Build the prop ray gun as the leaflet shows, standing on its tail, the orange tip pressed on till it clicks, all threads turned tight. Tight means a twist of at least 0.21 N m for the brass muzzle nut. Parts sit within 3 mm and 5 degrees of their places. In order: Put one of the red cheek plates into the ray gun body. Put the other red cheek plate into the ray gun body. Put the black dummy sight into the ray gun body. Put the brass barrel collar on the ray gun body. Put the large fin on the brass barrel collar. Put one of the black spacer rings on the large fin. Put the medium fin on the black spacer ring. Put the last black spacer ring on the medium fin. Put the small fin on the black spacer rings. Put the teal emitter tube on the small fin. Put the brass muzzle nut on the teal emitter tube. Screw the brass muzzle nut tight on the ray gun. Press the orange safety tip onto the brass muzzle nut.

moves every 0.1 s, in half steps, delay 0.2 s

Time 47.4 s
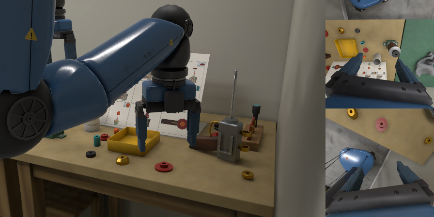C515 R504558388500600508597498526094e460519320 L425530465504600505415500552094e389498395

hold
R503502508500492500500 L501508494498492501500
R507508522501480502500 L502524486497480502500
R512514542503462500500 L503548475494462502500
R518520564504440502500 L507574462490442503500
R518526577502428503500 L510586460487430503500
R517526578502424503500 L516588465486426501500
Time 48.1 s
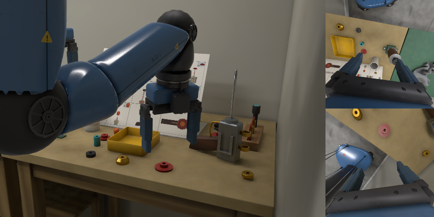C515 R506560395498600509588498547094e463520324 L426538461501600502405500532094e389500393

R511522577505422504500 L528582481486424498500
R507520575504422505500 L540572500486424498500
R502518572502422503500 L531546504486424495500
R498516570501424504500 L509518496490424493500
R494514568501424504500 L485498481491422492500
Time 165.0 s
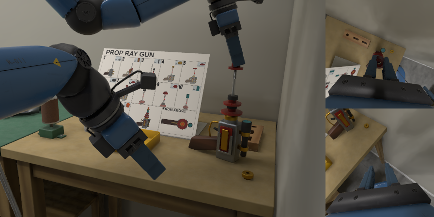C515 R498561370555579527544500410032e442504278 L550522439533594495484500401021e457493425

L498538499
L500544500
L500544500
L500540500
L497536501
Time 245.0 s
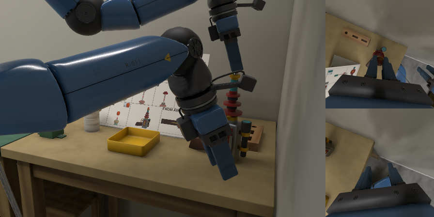C515 R530562373540591508520500402046e449515314 L549525439530595495484500401018e456493424

hold
hold
L498500499
L494488501
L486476503
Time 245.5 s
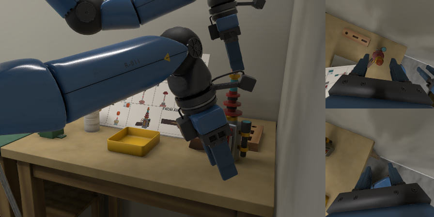C515 R530562373540591508520500402046e449514314 L549524439531595495484500401060e457493425

L466468516500494500500
L445468534498490499500
L438476553498486499500
L441484569499484497500
L451486580499486494500
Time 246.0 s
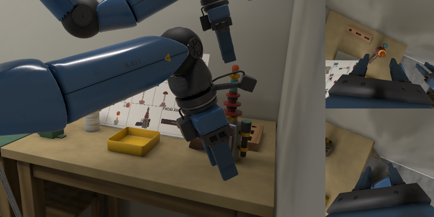C515 R530562373540591508520500402046e449514314 L542518443531595496488500401060e453495426

L459490586499488494500
L460498581500490493500
L457506570501494491500
L464508548503496492500
L475508527
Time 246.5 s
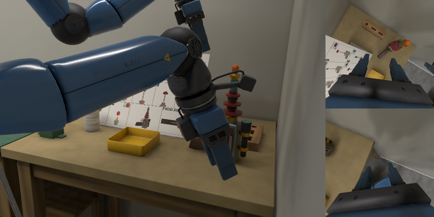C515 R530562373540591508520500402046e449514314 L529515464537593500500499400060e444499433

L488504511501500498500
L496502502
hold
hold
hold
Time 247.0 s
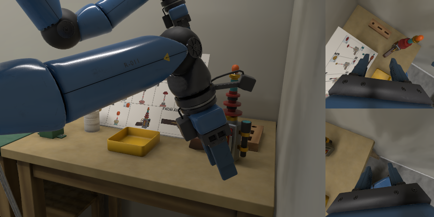C515 R530562373540591508520500402046e449514314 L523517471541591501502500400060e439502435

hold
hold
hold
hold
hold
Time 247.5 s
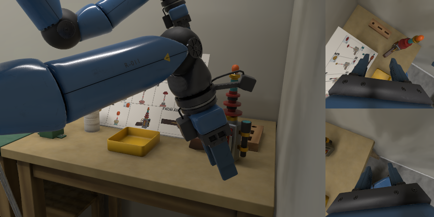C515 R530562373540591508520500402046e449514314 L523517471540591501502500400060e439502435

hold
hold
hold
hold
hold
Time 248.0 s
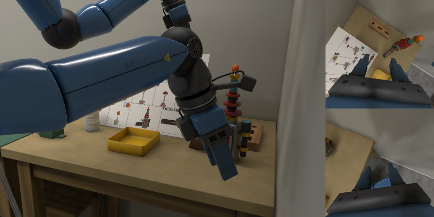C515 R530562373540591508520500402046e449514314 L523517471540591501502500400060e439502435

hold
hold
hold
hold
hold
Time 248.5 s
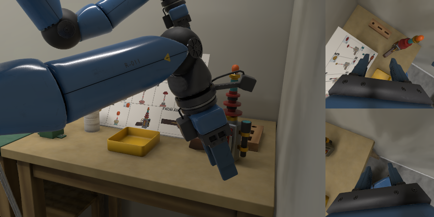C515 R530562373540591508520500402046e449514314 L523517471540591501502500400060e439502435

done
